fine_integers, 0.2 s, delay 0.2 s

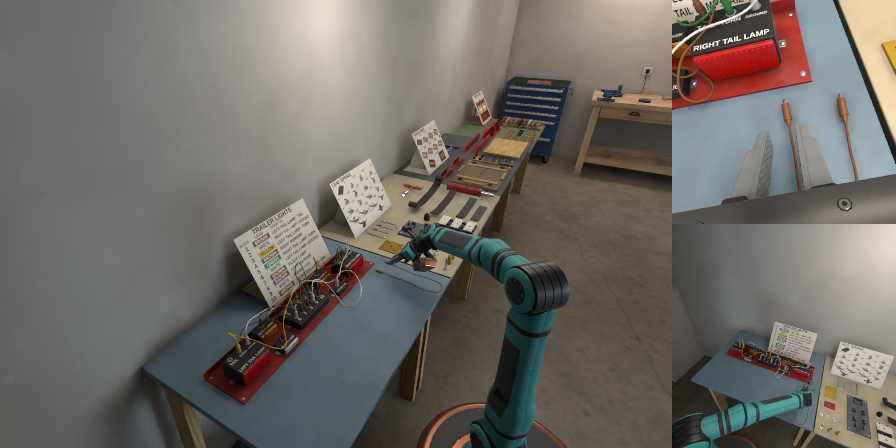R 304 -628 911, 59 -37 -72, -53 -85 0, 23. Base. Camera 584 721 1859, -2 -87 -49, -100 4 -1
30370,-62775,91128,26304,-7591,10649,2286,0,0,0

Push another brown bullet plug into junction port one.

31723,-63576,89424,26312,-7585,10605,2286,-1,3,0
